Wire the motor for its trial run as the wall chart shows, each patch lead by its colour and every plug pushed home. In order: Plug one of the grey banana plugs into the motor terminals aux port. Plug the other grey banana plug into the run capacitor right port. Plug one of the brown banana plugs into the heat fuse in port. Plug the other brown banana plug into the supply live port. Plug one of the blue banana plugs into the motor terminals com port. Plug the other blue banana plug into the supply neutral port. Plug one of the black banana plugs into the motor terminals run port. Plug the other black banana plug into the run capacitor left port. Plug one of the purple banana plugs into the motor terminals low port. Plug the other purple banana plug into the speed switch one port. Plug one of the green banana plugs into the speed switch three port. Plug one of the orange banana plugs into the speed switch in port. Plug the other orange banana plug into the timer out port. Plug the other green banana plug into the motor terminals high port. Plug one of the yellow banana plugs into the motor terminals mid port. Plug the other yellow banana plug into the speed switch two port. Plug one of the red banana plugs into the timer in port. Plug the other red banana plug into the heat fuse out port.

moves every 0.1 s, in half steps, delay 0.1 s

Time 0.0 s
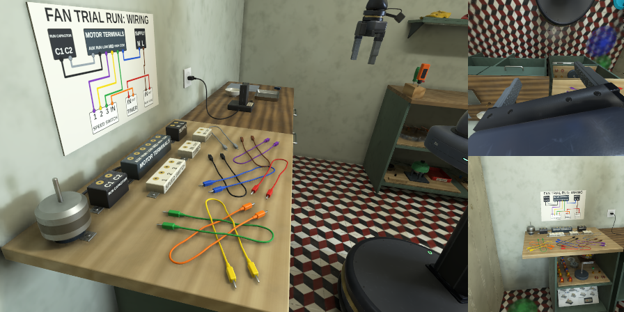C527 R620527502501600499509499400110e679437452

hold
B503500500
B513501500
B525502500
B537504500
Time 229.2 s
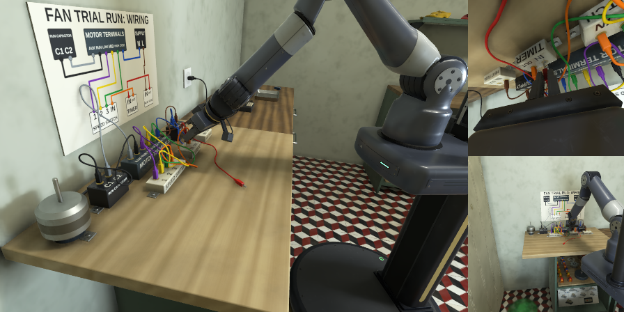C527 R469585443441573536449501414010e554475423

hold
hold
R497506500
R494512501
R497512500
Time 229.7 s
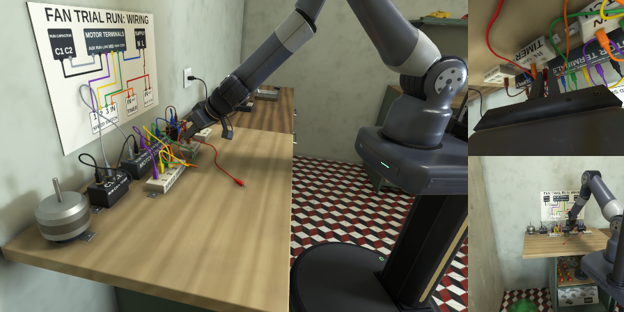C527 R469584443441573536449501414010e555474423

R502510501
R502512501
R502514501
R503512502
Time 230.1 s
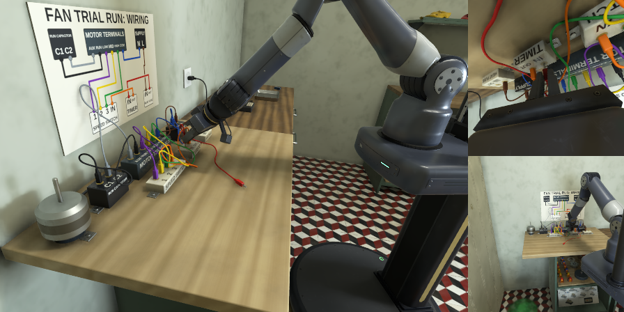C527 R468587443441573535449500414010e553476423

hold
hold
R503510502
R503520502
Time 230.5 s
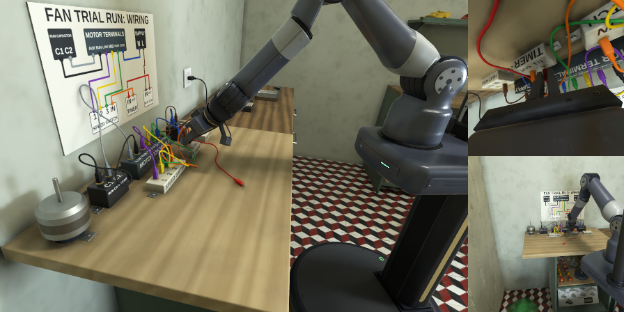C527 R468588443441572535449500414010e553477423

R503526502
R503530502
R503528502
R503524502
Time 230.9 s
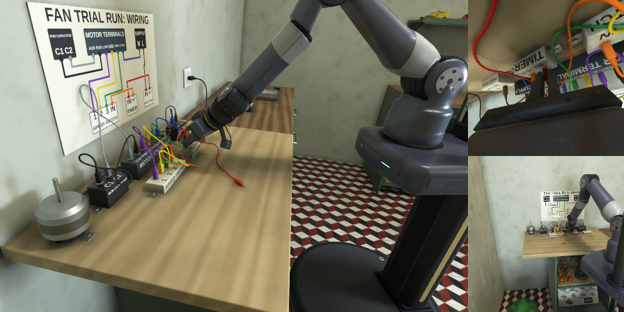C527 R468590443440571536449500414010e552479423

R503516502
R503508502
R503500502
R503494502
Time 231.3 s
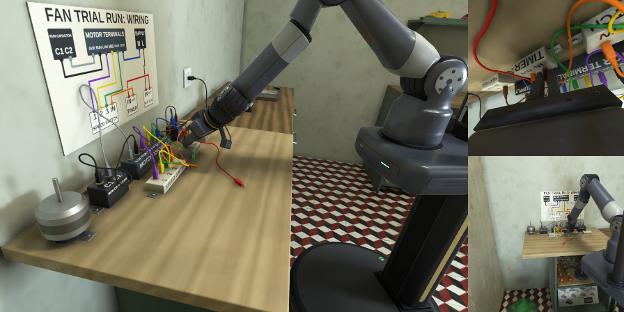C527 R468590443441572536449500414010e552479423

R503492502
hold
hold
R502498501
hold
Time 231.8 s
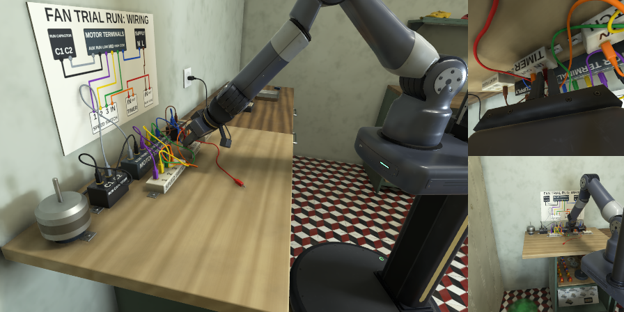C527 R468590443441573535449501414010e552478423

hold
hold
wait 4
R502498501500500500510
R502498501500500500509
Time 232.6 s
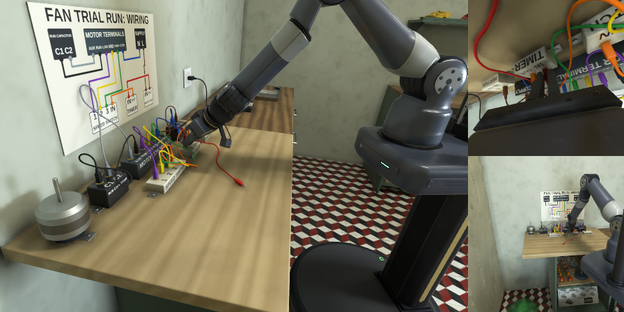C527 R468590443441573535449501414010e552478423

hold
hold
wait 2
R517474493500498500500
R533450485
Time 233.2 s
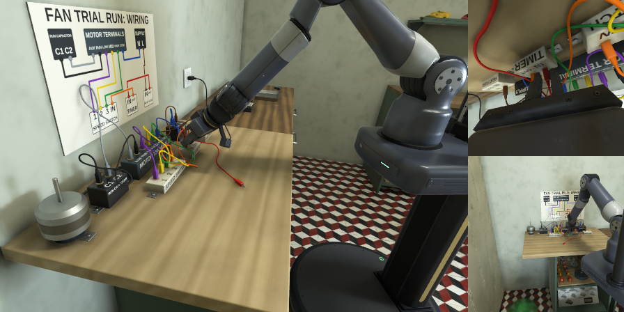C527 R469589443442573535449501414019e552478423

R544434477501504498500
R549436474502514494500
R549446469502522487500
R549464466498528479500
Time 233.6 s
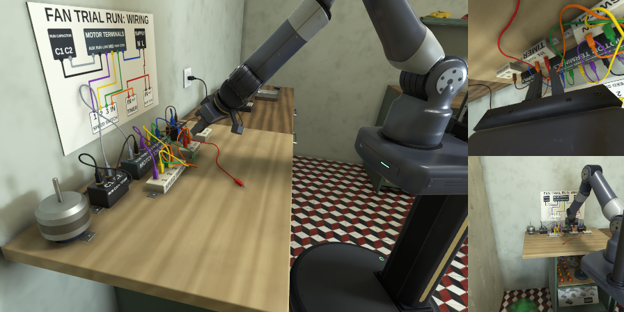C527 R478576438446574539444503417019e560467420

R551482460493530473500
R552496456485528467500
R550508452476526461500
R546516454470524459500
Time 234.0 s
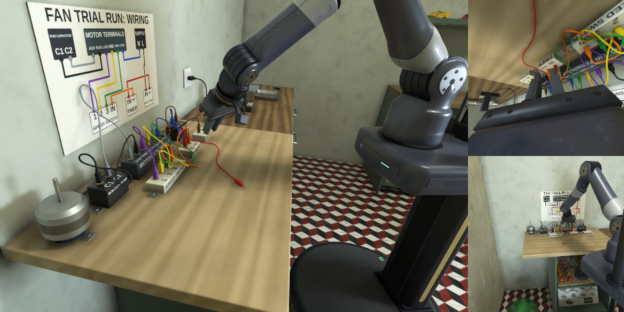C527 R489573429472587542429511430019e565463414

R542520456465520460500
R539518459459518461500
R538518461455514463500
R534518463451512465500
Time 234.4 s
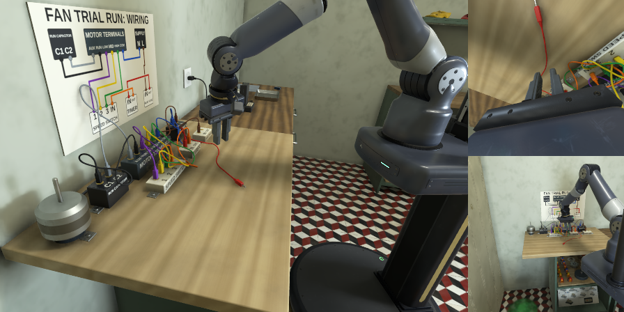C527 R498577419504598518424515437019e562466415

R531520468452510468500
R528522471451510469500
R523528475448510473500
R518528481448510477500
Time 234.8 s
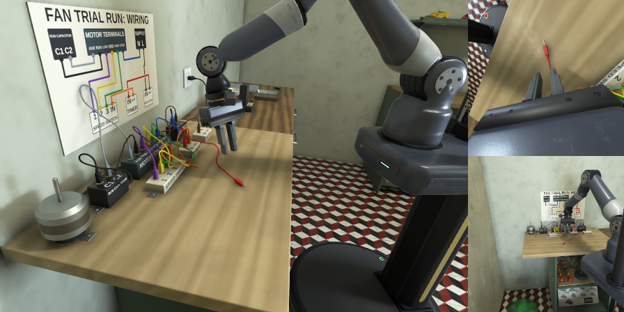C527 R504581411527594481422510439019e556473422

R514524488458508482500
R506518495471506489500
R504510498482504494500
R503504500491502499500
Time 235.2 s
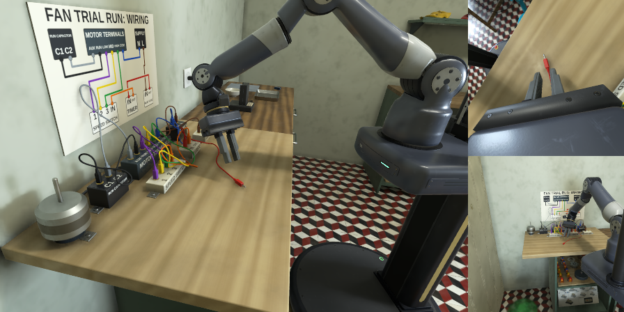C527 R505586409535582454419501441019e550483430

hold
hold
R502500501
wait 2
R502498501498500499500
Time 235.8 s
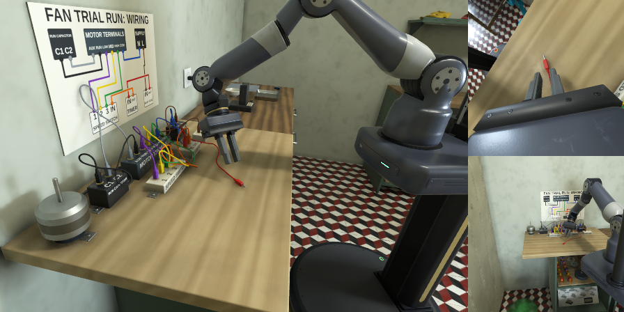C527 R506587408535580452419500442019e549484431

hold
hold
R508508489
R517520480502498501500
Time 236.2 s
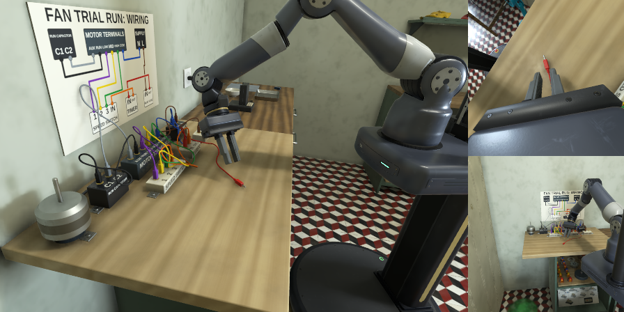C527 R506587408535580451419500442019e549485431

R523532472502496501500
R523540472500494500500
R517538480500496500500
R509530491
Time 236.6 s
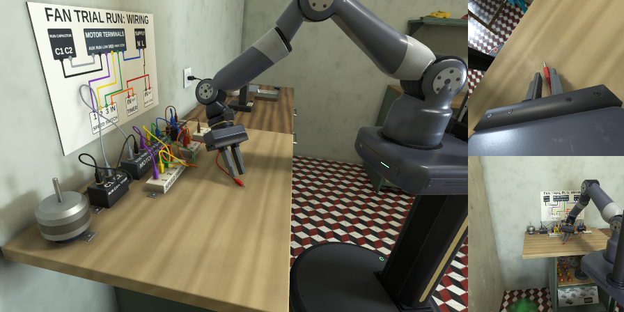C527 R510595402537580453421501439019e548487428

R503518500
R502510501
R502504501
hold
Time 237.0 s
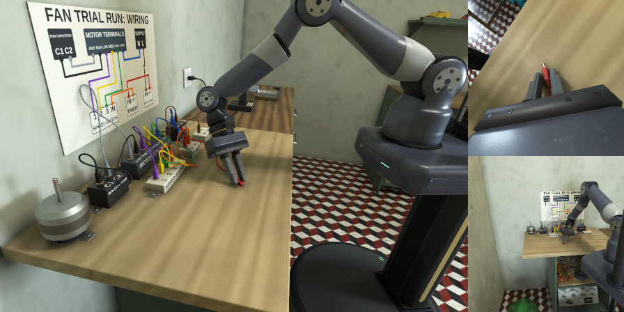C527 R510598402537580453421501439019e546489427

R502502501500500500481
hold
hold
hold
R503502500
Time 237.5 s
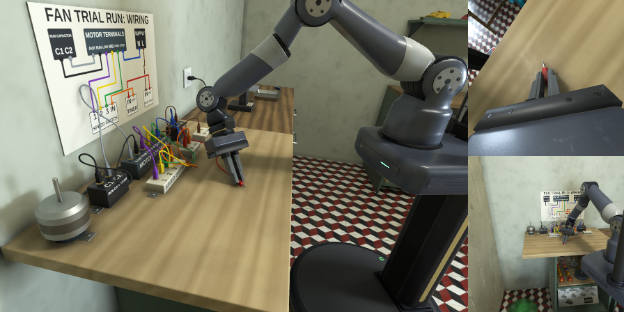C527 R510598402537580453421500439010e546489427

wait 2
R503480502494500508500
R501456508485502517500
R495444524475504528500
R491448540466508540500
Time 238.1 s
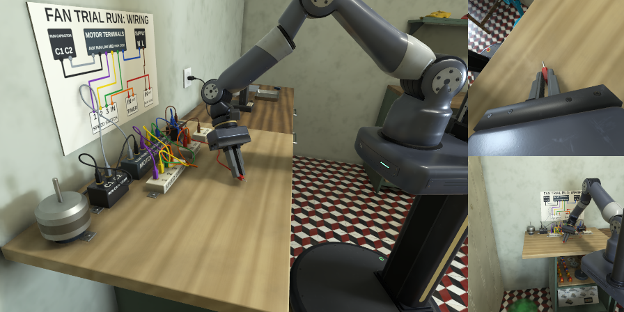C527 R510592403529579447421489440010e549484429

R489458556466512547500
R488466568473516552500
R485474573482518556500
R486478574492520556500
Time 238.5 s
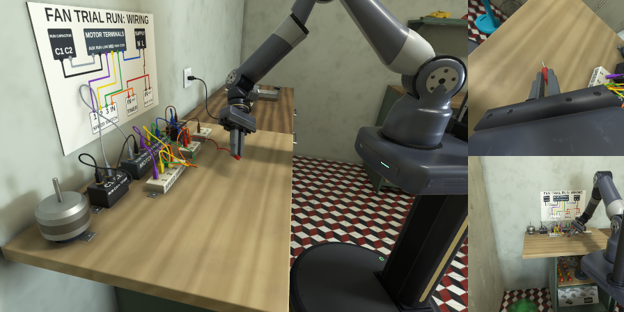C527 R507584416495570429427448455010e557475443

R487480577503520557500
R485478578513518557500
R484478577521516552500
R484480577529516548500
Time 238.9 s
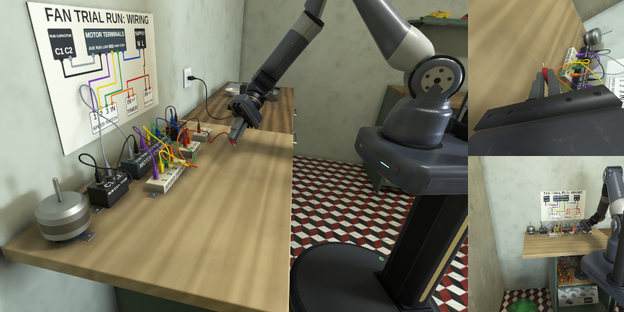C527 R504579432456562435449423461010e565469453

R485480578537516544500
R485480578544514539500
R485478575548512532500
R485478578552510527500
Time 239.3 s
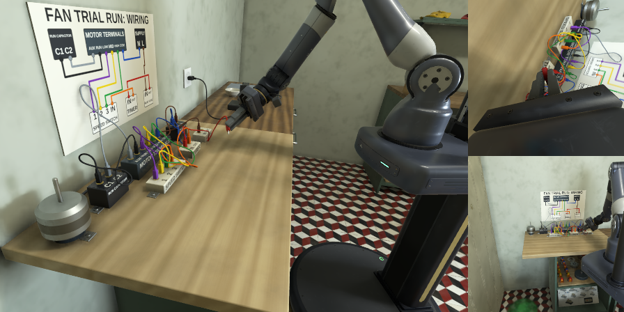C527 R500575449431560459468424443010e571464456

R485478578555508523500
R485480578557506517500
R481482578558504512500
R475486576557504507500
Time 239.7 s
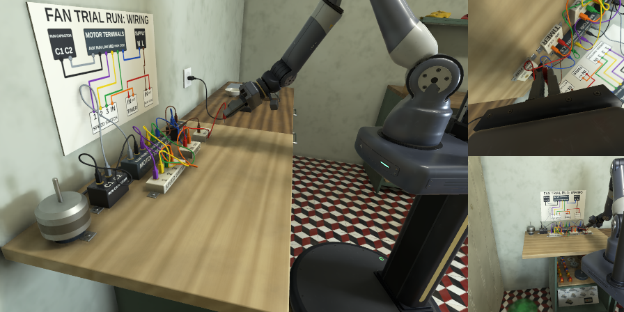C527 R497571467421560489473449418010e575460456

R464496567555500503500
R450508555553496499500
R435524539546494494500
R428536525539492494500
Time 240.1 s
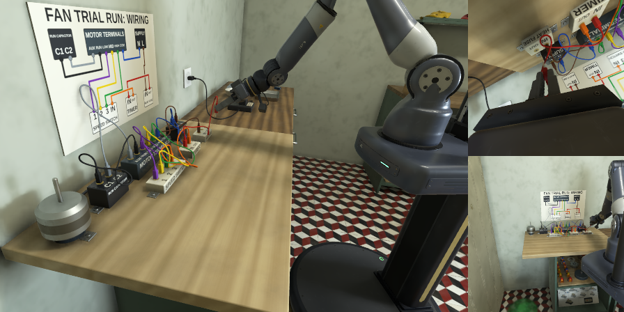C527 R488572481420559512474485405010e572462455

R442544512524492495500
R460544508
R478532504
R494518501
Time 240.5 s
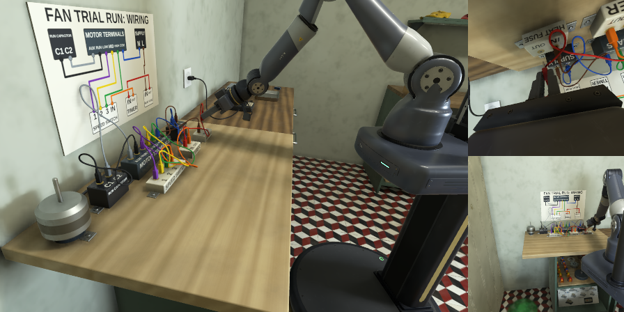C527 R477581484422560517478499402010e563472455

R501506498
hold
hold
hold
R500508500
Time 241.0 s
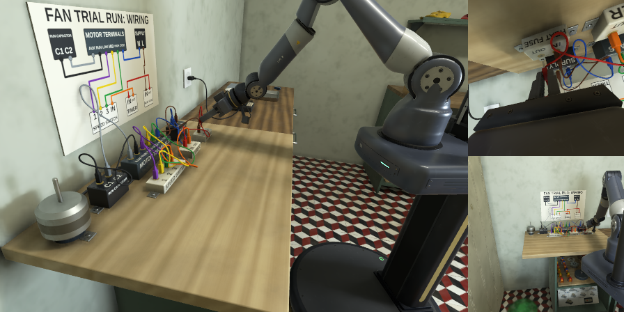C527 R476583484422560517478499402010e561475456

R500516500501498498500
R500516500
R503512500500500500500
R503514500
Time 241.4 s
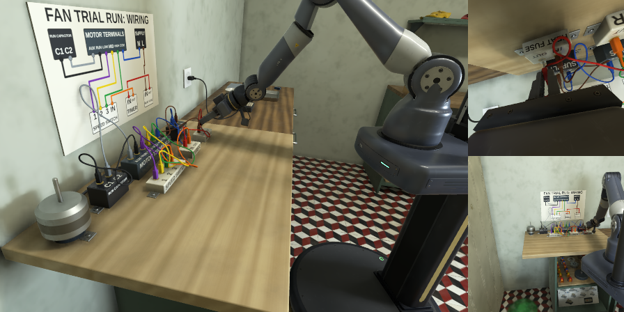C527 R476585484422560517479500402010e560477456

R503514500
R503512500
hold
hold
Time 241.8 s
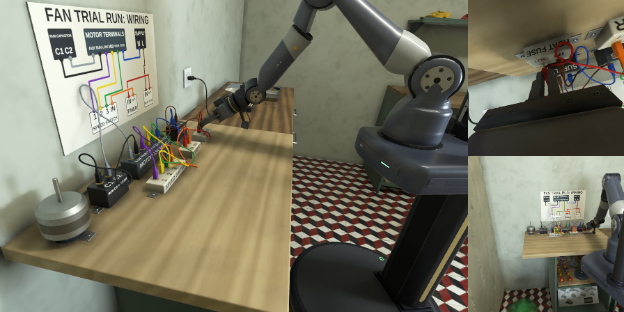C527 R476587484421560517479500402010e559478457

hold
R501510498
R501514498
R501516498
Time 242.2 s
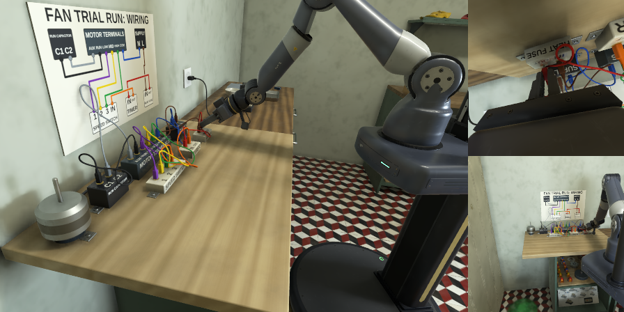C527 R476588484421559517478500402010e559479457

hold
hold
R501520498
R501526498
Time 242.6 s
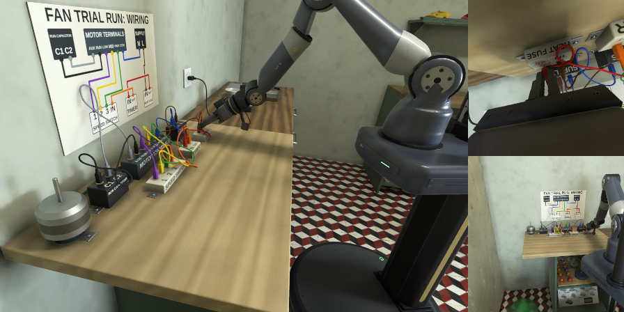C527 R476588484421559517479500402010e559479457

hold
hold
hold
R500504500
R500490500
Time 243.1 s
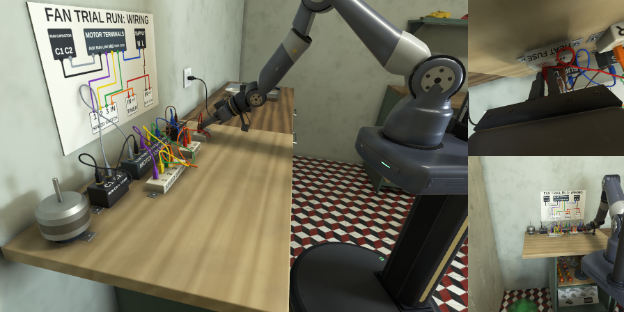C527 R476589484421558517479500402010e558480457

R501486498
hold
hold
hold
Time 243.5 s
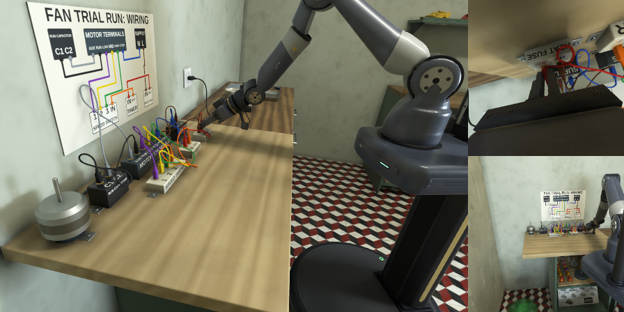C527 R476589484423561517478500402010e559479457

R503498500
R503506500
hold
R501508498
hold
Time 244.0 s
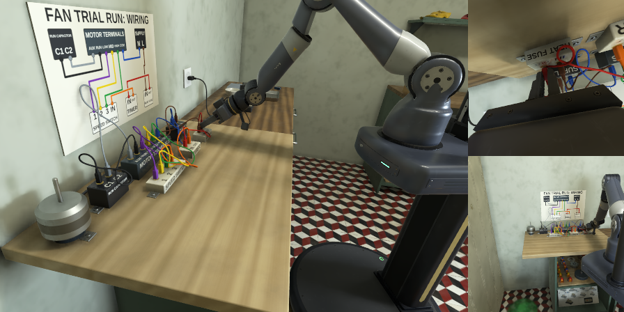C527 R476589484422560517479500402010e559479457

hold
R503504500
R503500500498500499510
R503500500498500499507
hold
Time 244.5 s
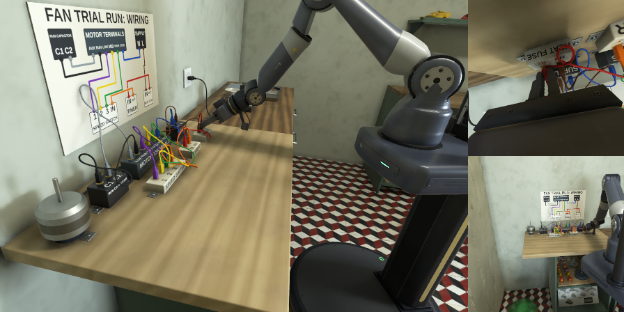C527 R476589484422560517479500402010e559479457

hold
R503500500500500497500
R512502497498500489500
R519502494497500480500
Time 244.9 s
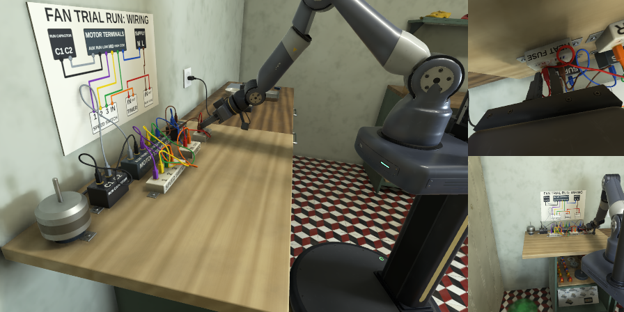C527 R476589484422561517478499402017e559479457

R515504496499500484500
R507506500499500494500
hold
hold
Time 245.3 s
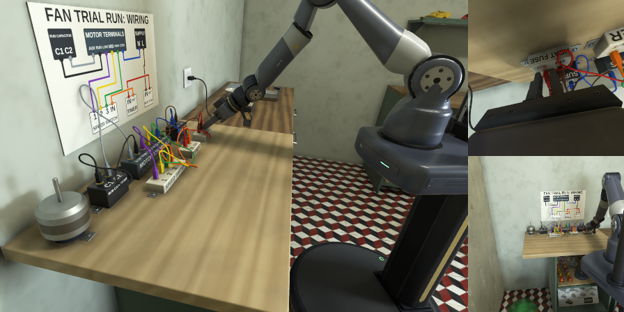C527 R479590483429568515479500402017e560477456

R500498500
hold
hold
R503500500
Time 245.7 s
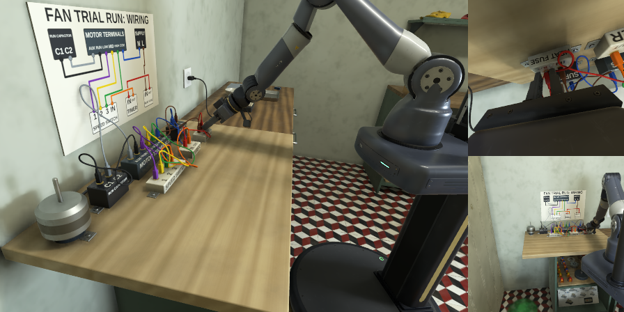C527 R479590483429568515479499402017e560477457

R501502498
R501504498
R501504498
hold
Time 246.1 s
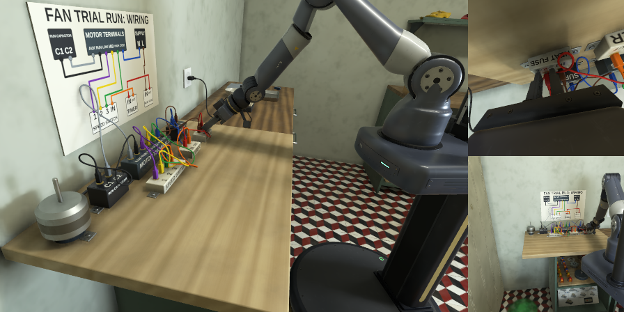C527 R479591483429568515479500402017e559478457

R503504500
R503506500
R502498501
hold
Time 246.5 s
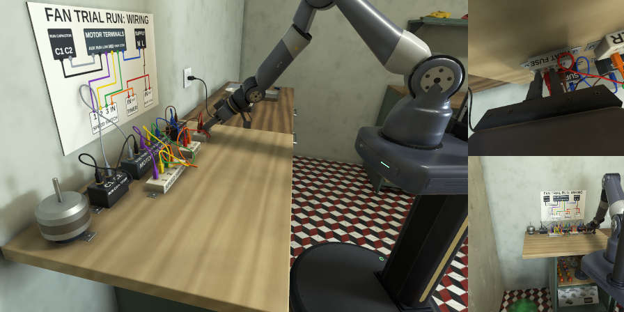C527 R479591483428568515479500402017e559478457

hold
R501500498
hold
hold
hold
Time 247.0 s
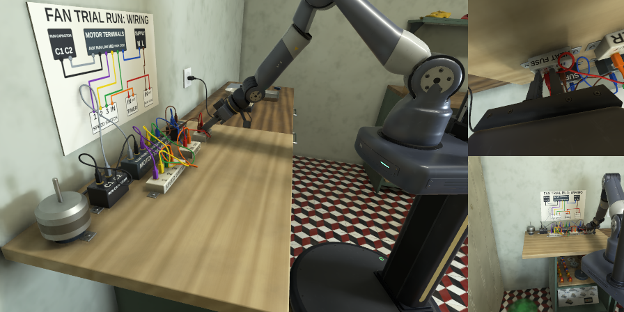C527 R479591483429568515479500402017e559478457

R503498500
R501496498
R498496499
R494498501
R492498501
R490498503
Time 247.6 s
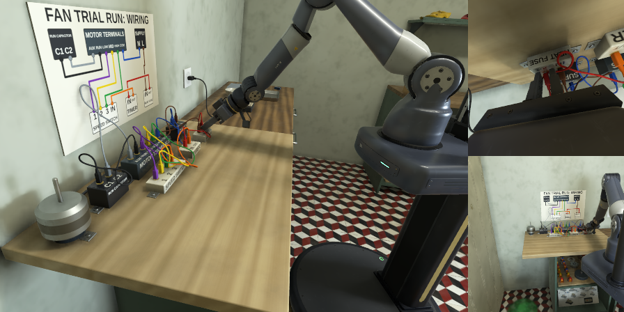C527 R478591483429568515479499402017e559478456

R490498503
R490500503
R490498503
R490498503
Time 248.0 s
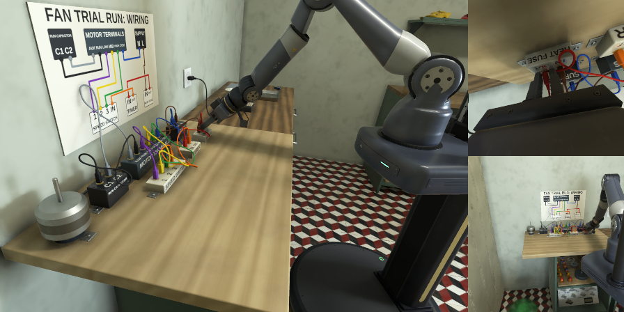C527 R476591484429568515479499402017e558479456

R489498502
R489498502
R489498502
R489498502
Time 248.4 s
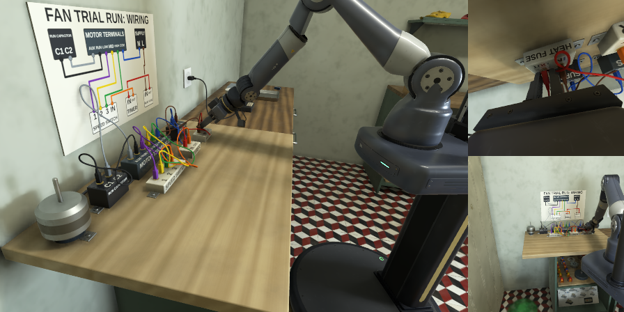C527 R474591484429568515479499402017e558480456

R490498503
R493498503
hold
hold
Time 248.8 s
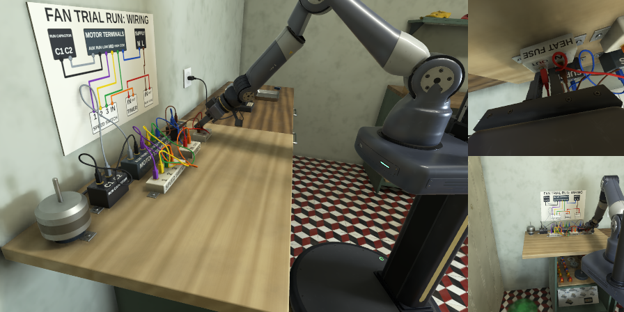C527 R472591485429568515479499402017e557481456

hold
R500492500
R500484500
R501472498
R504462498
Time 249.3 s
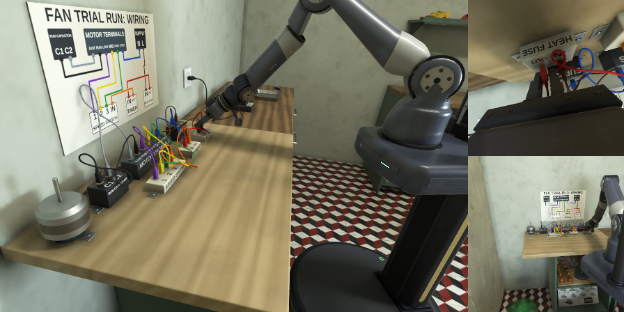C527 R471590485429568515479499402017e558480456

R514466498
R525482496
R520494497
hold
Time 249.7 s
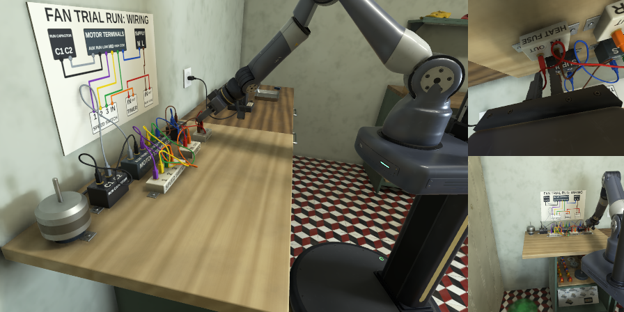C527 R474584484429568515479499402017e561475455

hold
R501500498500500500483
hold
hold
